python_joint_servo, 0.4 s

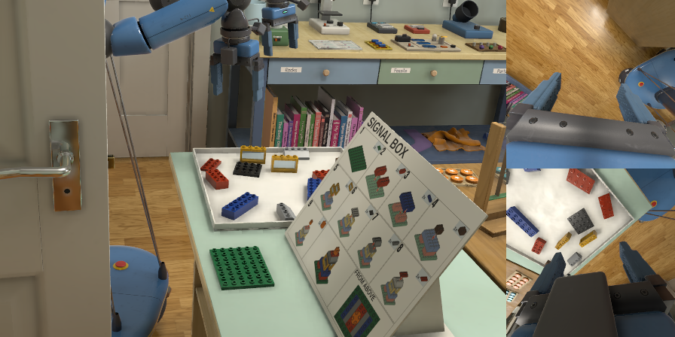R joints -14 1 114 1 -111 127, 436 -122 196, 8 4 -100, -92 38 -6, 94. L joints 17 13 99 2 -104 120, 522 341 197, 14 0 -99, -68 -73 -10, 94. Torso joints 772. Base. Camera 548 -1618 673, -4 91 -41, 100 7 7
right.servo_j([-0.251, 0.023, 1.996, 0.015, -1.929, 2.218])
right.gripper.move(0.094)
left.servo_j([0.298, 0.234, 1.724, 0.042, -1.819, 2.097])
left.gripper.move(0.094)
torso.move(0.772)
base.move(0.000, 0.000, 0.000)

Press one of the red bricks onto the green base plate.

right.servo_j([-0.254, 0.023, 1.996, 0.014, -1.928, 2.220])
left.servo_j([0.300, 0.234, 1.721, 0.042, -1.817, 2.095])
base.move(0.002, -0.015, 0.047)
